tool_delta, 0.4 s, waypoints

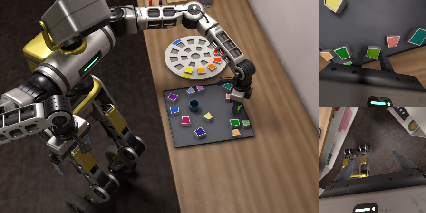R -262 880 531, 0 100 0, -52 0 -85, 110. L 285 1145 915, 0 100 0, 42 0 91, 41. Base. Camera 1172, -2 78 63, 100 3 0

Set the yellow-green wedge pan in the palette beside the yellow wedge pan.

L500500500500500500488 B500500500
